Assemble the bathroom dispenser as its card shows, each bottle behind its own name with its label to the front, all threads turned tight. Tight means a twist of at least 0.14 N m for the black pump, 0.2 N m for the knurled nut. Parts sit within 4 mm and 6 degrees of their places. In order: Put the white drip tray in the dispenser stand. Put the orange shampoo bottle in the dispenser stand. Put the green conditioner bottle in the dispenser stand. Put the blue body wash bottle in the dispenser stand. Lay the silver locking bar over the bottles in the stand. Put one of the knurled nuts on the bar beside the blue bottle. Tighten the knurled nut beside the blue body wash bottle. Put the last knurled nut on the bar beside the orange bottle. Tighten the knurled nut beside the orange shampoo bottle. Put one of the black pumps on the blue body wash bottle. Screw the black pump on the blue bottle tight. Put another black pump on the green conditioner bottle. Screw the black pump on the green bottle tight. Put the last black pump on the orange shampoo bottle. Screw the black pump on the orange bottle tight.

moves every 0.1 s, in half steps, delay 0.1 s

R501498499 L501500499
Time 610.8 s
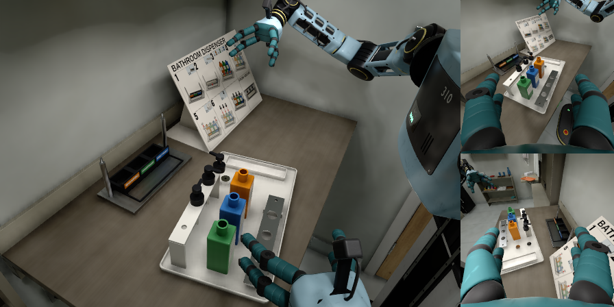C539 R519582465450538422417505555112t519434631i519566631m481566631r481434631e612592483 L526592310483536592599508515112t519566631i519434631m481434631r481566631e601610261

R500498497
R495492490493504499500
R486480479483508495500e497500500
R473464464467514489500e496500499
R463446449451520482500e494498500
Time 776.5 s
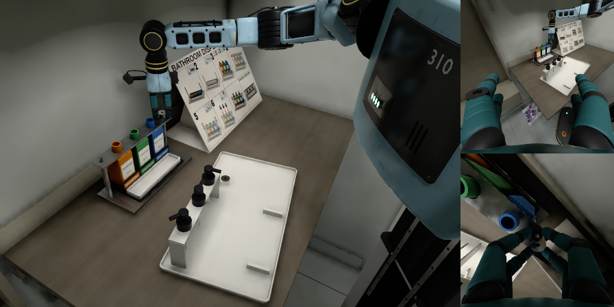C539 R455624446500600499468500595013t519485631i519514631m481514631r481485631e532561448 L510567261457536583590508543112t519566631i519434631m481434631r481566631e597584236

R503498500500358500500
R503498500500358500500
R501498499500358500500
R501498499500358500500
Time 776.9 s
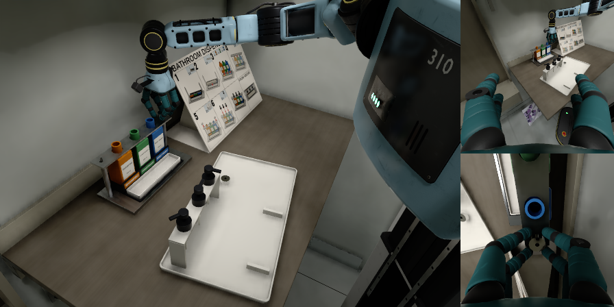C539 R455624446500600500410500544014t519485631i519515631m481515631r481485631e531559449 L510567261457536583590508543112t519566631i519434631m481434631r481566631e597584236

R503500500500356500500
R503500500500356500500
R503498500499356499500
R503498500499358499500
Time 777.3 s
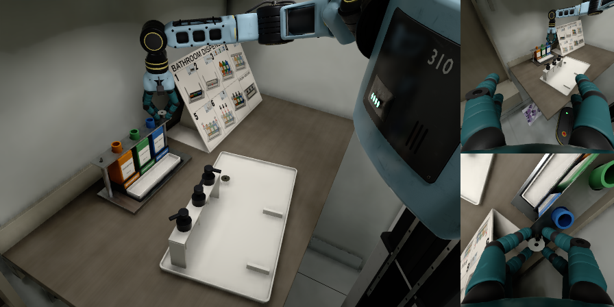C539 R455624446500600500406500465014t519485631i519515631m481515631r481485631e531558449 L510567261457536583590508543112t519566631i519434631m481434631r481566631e597584236

R501498499500358500500
R501498499500358500500
R501498499500356500500e496490502
R503500500500356500500t500503501i500498500m500498500r500503500
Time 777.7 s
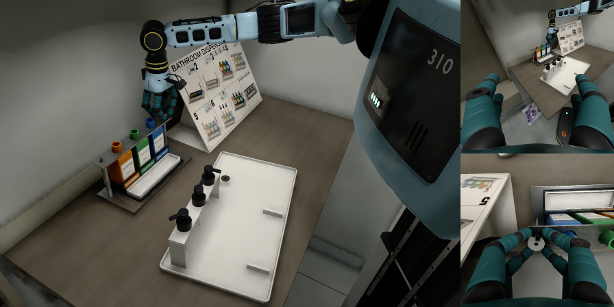C539 R455624446500600500460500408014t519485631i519515631m481515631r481485631e531557450 L510567261457536583590508543112t519566631i519434631m481434631r481566631e597584236

R503498500500358500500t500502499i500495498m500494498r500505498
R503498500500364500500t500504500i500496500m500495500r500504500
R503498500500402500500t500505500i500496500m500495500r500504500
Rt500503501m500496501r500503501
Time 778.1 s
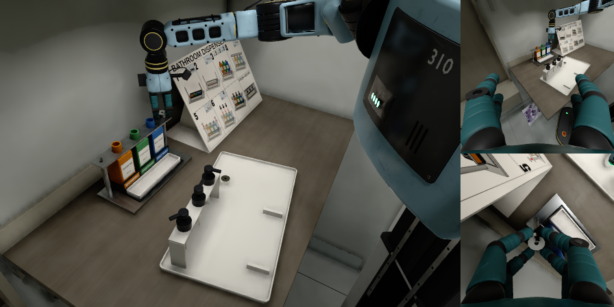C539 R455624446500600500538500408008t519487630i519512630m481511631r481488630e531556450 L510567261457536583590508543112t519566631i519434631m481434631r481566631e597584236

Rt500497500i500496500m500495500r500504500
R501500499500494500500t500496500i500496500m500495500r500504500
Ri500496500r500505500
Rt500505499i500497498m500496498r500504498
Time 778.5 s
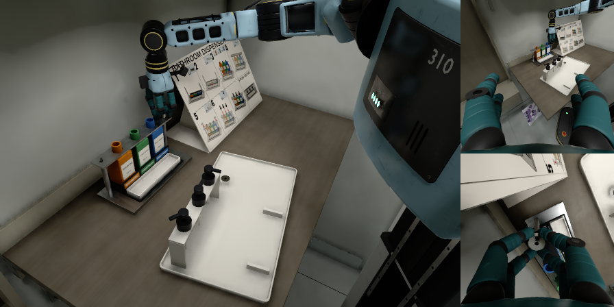C539 R455624446500600500559500419006t519487631i519509631m481507631r481492631e531556450 L510567261457536583590508543112t519566631i519434631m481434631r481566631e597584236

Rt500509497i500493496m500492495r500508495
R501498501501506501500t500511496i500489494m500488493r500512493
R501498501501536501500t500505498i500493497m500492496r500507496
R500498500501572501500t500504499i500493497m500492496r500508497
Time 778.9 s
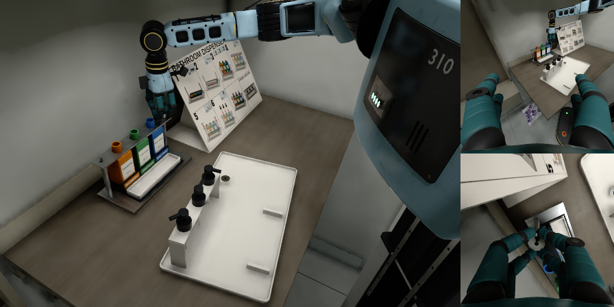C539 R455624446500600500558500419000t519491630i519507630m481505630r481493630e531556450 L510567261457536583590508543112t519566631i519434631m481434631r481566631e597584236

R500498500500600500500t500504499i500492497m500491496r500509496
R501498499500606500500i500492496m500490495
R501498499500580500500t500500499i500498498m500496497r500504497
Rt500492501i500508501m500509501r500491501
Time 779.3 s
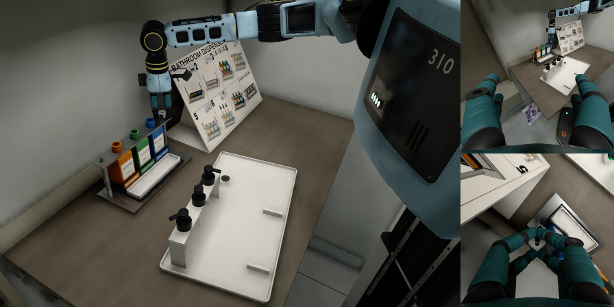C539 R455624447500600500516500401000t519493630i519505629m481503630r481496629e531557450 L510567261457536583590508543112t519566631i519434631m481434631r481566631e597584236

Rt500487501i500515502m500517502r500484502
Rt500488501i500516502m500518502r500483502
Rt500493501i500512501m500512501r500489501
Ri500505500m500505500
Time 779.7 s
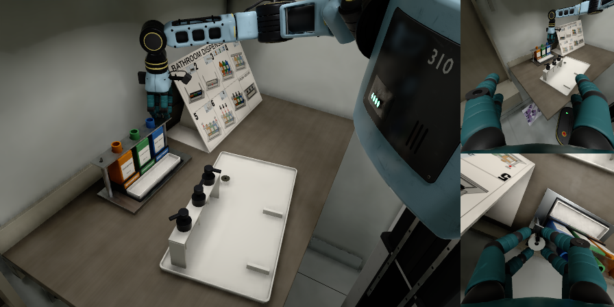C539 R455624446500600500497500400019t519482631i519517631m481516631r481484631e531557450 L510567261457536583590508543112t519566631i519434631m481434631r481566631e597584236

Ri500501500
Rt500495500i500504500m500505500r500495500
R497498500
R490498499
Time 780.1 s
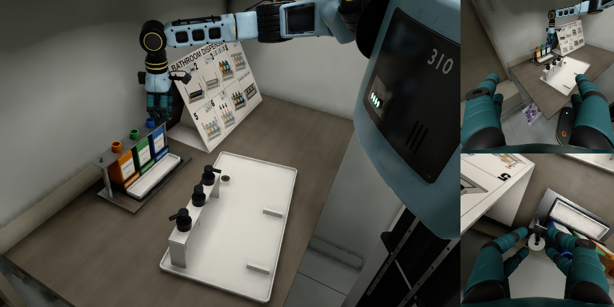C539 R455624446500600500497500400030t519477631i519523631m481523631r481477631e531557450 L510567261457536583590508543112t519566631i519434631m481434631r481566631e597584236

R484498499
R482498499
R482500499
R484500499
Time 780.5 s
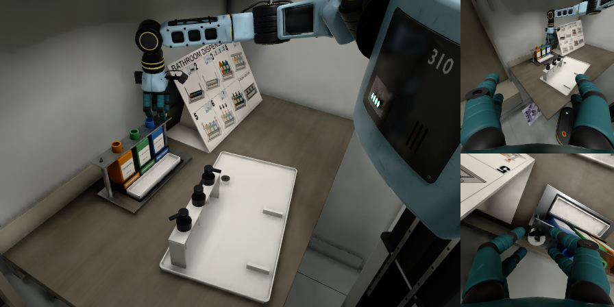C539 R452624446501600500497500400035t519474631i519525631m481525631r481474631e529558448 L510567261457536583590508543112t519566631i519434631m481434631r481566631e597584236

hold
R497498500
hold
hold
hold
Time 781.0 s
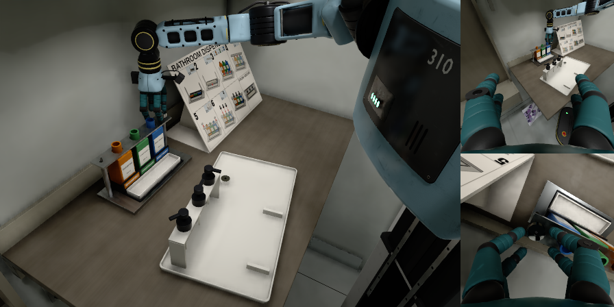C539 R451624446500600500497500400035t519474631i519525631m481526631r481474631e526558446 L510567261457536583590508543112t519566631i519434631m481434631r481566631e597584236

R500498500t500501500m500499500
R499500501t500506499i500491498m500491498r500509498
Rt500505500i500495500m500495500r500504500
Rt500511500i500489500m500489500r500511500
Rt500509497i500487496m500486496r500513496
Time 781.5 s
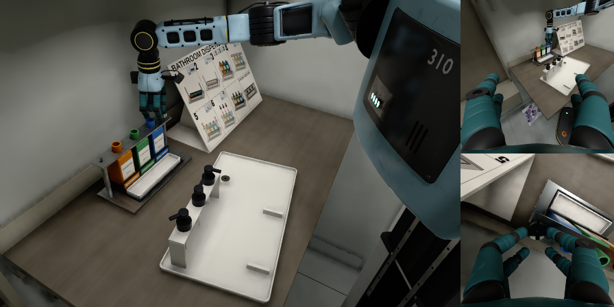C539 R450624447500600500497500400025t519479631i519520630m481520631r481479630e526558446 L510567261457536583590508543112t519566631i519434631m481434631r481566631e597584236

R503498500t500520491i500470485m500470485r500529486
Rt500527484i500460473m500464475r500535476
R503498500500504500500i500461474m500473480r500527481
R506496503500518500500t500528484i500458470m500473479r500527480
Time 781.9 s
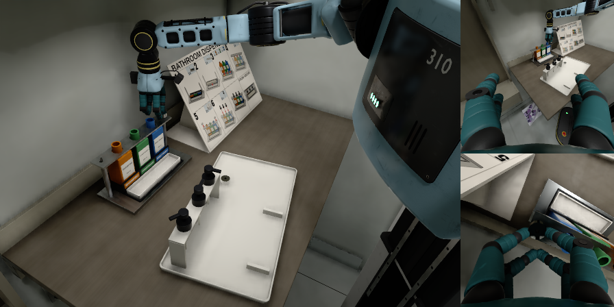C539 R450624447500600500497500400017t519483629i519517630m481504625r481494625e526558446 L510567261457536583590508543112t519566631i519434631m481434631r481566631e597584236

R507496504500536500500m500473478r500528479
R507496507500550500500i500458469e499494501
R509496508500556500500
R510496507500560500500
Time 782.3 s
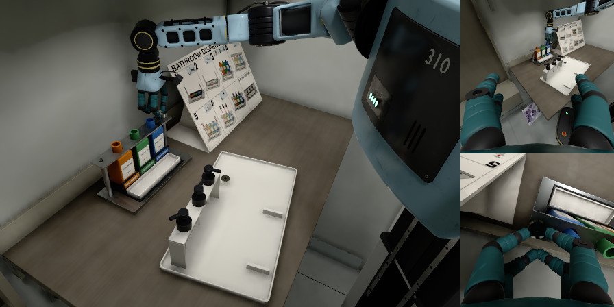C539 R450624448500600500478500402017t519484629i519517630m481504625r481495625e526558446 L510567261457536583590508543112t519566631i519434631m481434631r481566631e597584237

R510496507500560500500
R512496505500560500500
R510496504500556500500
R510496501500540500500
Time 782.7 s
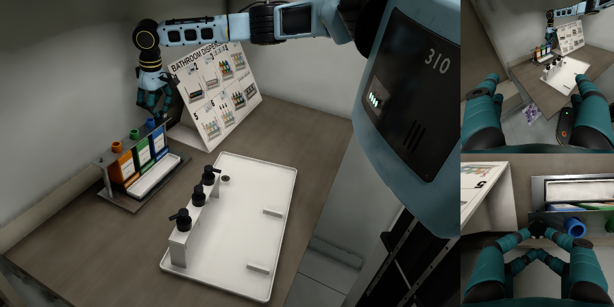C539 R450624450500600500447500415016t519484629i519517630m481504625r481495625e527558447 L510567261457536583590508543112t519566631i519434631m481434631r481566631e597584237

hold
R507496495501510499500
hold
hold
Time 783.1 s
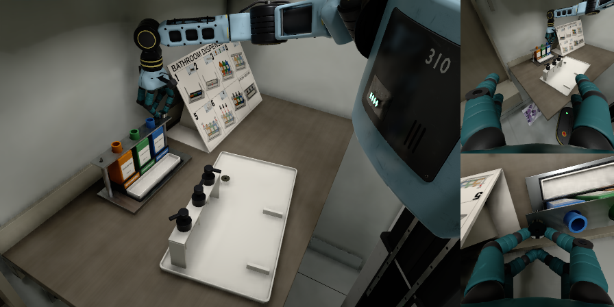C539 R451624450500600500436500423016t519484629i519517630m481504625r481495625e527558447 L510567261457536583590508543112t519566631i519434631m481434631r481566631e597584237

hold
R503496497500500500500
hold
hold
hold
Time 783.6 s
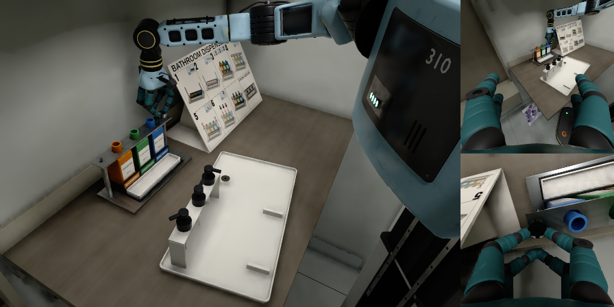C539 R451624451500600500436500423016t519484629i519516630m481504625r481495625e527558447 L510567261457536583590508543112t519566631i519434631m481434631r481566631e597584237

Rt500524488i500462474m500475481r500525482
Rt500511496i500481491m500488493r500512493
Rt500499500i500501500m500501500r500499500
Rt500497500i500503500m500504500r500496500
Rt500496500i500504500m500506500r500494500
Rt500494500i500506500m500512502r500489502
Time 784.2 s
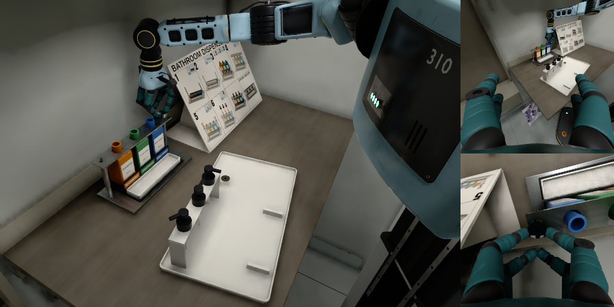C539 R451624450500600500436500423022t518481629i519519630m481507626r481492626e527558447 L510567261457536583590508543112t519566631i519434631m481434631r481566631e597584237

R504498498t500493501i500506501m500514504r500487504
Rt500495501i500504501m500513504r500488504
Rt500499501m500509503r500491503
Rr500495502
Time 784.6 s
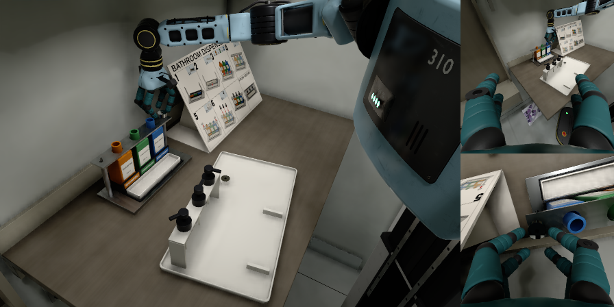C539 R451624450500600500436500423034t518474630i519524631m481521629r481479629e527558447 L510567261457536583590508543112t519566631i519434631m481434631r481566631e597584236

hold
hold
R498498493500464500500t500499501m500501501r500499501
R495498487500426500500i500501500
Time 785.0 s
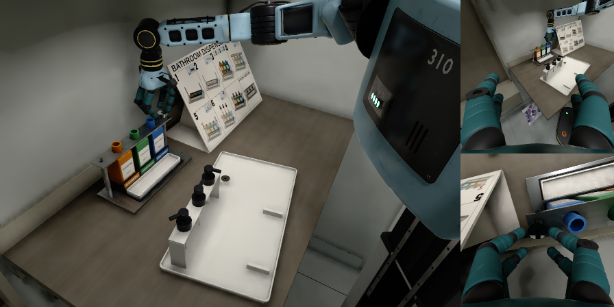C539 R451624450500600500437500423033t518475631i519525631m481524630r481475631e527558447 L510567261457536583590508543112t519566631i519434631m481434631r481566631e597584236

R495498482500398500500
R497498483500394500500m500501500
R498498487500422500500
R501498493500456500500
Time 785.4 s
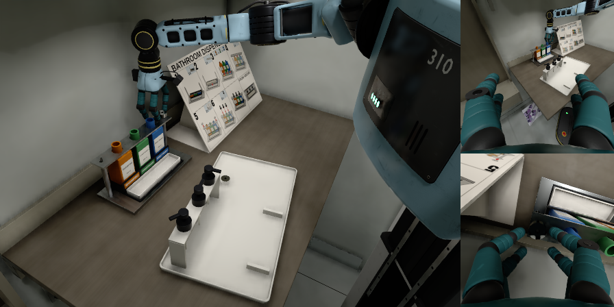C539 R450624448500600500484500401035t518474631i519525631m481525631r481475631e526558446 L510567261457536583590508543112t519566631i519434631m481434631r481566631e597584236

hold
hold
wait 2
R503498497t500503499i500497499m500497499r500504499
Rt500509497i500488497m500487497r500513496
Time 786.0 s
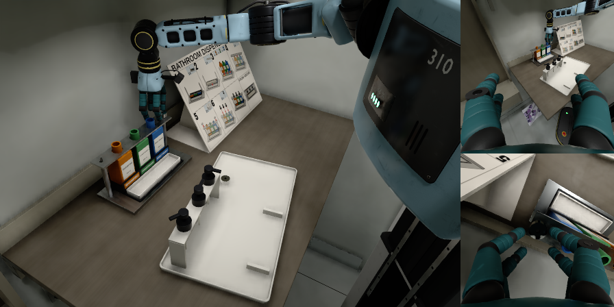C539 R450624447500600500497500400035t518474631i519525631m481526631r481475631e526558446 L510567261457536583590508543112t519566631i519434631m481434631r481566631e597584236

R504498498t500511500i500490500m500490500r500511500
R504498498i500492501m500492501
Rt500510497i500485495m500486495r500514495
Rt500521488i500467481m500470482r500530482
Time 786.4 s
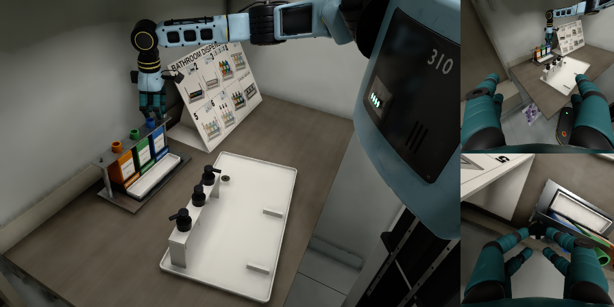C539 R450623447500600501497501400022t518481632i519519631m481516630r481485630e526558446 L510567261457536583590508543112t519566631i519434631m481434631r481566631e597584236

Rt500528482i500459470m500465473r500535472
R504500498500502500500t500527484i500461472m500474480r500526479
R506498503500518500500t501531483i500457469m500470477r500530476
R509496505500536500500
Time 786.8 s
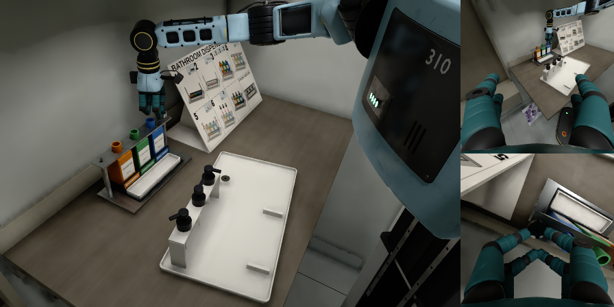C539 R450624447500600500497500400016t518484629i519516629m481505626r481496625e526558446 L509567261457536583590508543112t519566631i519434631m481434631r481566631e597584237

R509498508500550500500
R510498507500556500500
R510498507500558500500
R512498505500560500500
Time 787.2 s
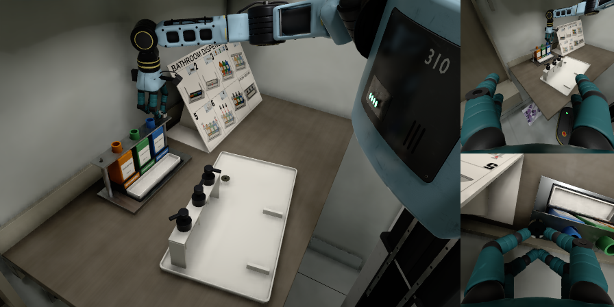C539 R450624448500600500474500403016t518484629i519516630m481505626r481496625e526558446 L510567261457536583590508543112t519566631i519434631m481434631r481566631e597584237

R512498505500560500500
R513498504501556499500
R511498500501540499500
hold
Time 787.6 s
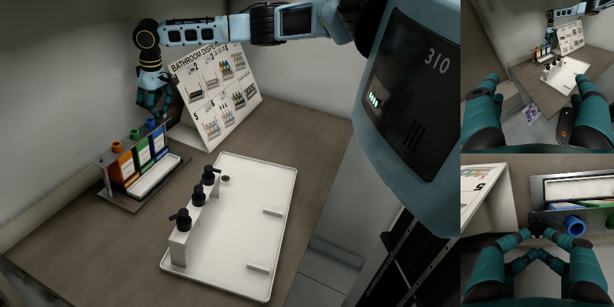C539 R450624450500600500444500417016t518484629i519516630m481505626r481496625e527558447 L510567261457536583590508543112t519566631i519434631m481434631r481566631e597584237

R508498494500510500500
Ri500457468
hold
hold
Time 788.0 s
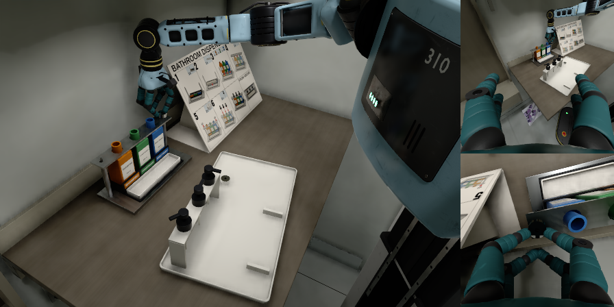C539 R451624450500600500436500423016t518484629i519516630m481505626r481496625e527558447 L510567261457536583590508543112t519566631i519434631m481434631r481566631e597584237

R504496496
hold
hold
hold
